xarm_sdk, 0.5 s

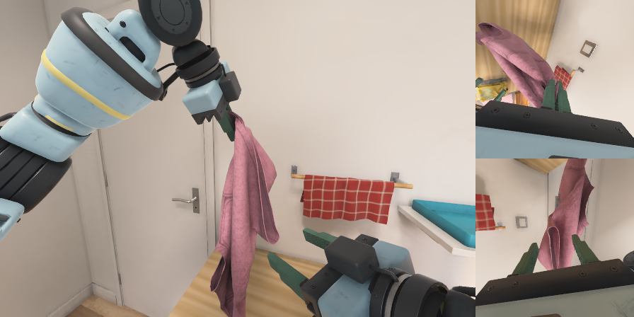R 437 29 420, 69 68 -23, -72 65 -24, 66. L 520 162 595, 64 -16 -75, 76 7 64, 3. Base. Head 20 10. Camera 185 32 605, 93 34 -17, 34 -94 0
right.set_servo_cartesian([436.5, 29.0, 420.2, -133.3, 70.5, -87.1])
right.set_gripper_position(507)
left.set_servo_cartesian([520.0, 161.8, 594.5, 139.4, 9.6, 87.2])
left.set_gripper_position(21)
base.move(0.0, 0.0, 0.0)
head.move(20.0, 10.0)

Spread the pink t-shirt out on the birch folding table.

right.set_servo_cartesian([474.1, 62.3, 406.7, -133.3, 70.5, -86.9])
right.set_gripper_position(413)
left.set_servo_cartesian([520.0, 161.9, 594.7, 139.3, 9.7, 87.2])
left.set_gripper_position(4)
head.move(19.9, 10.2)
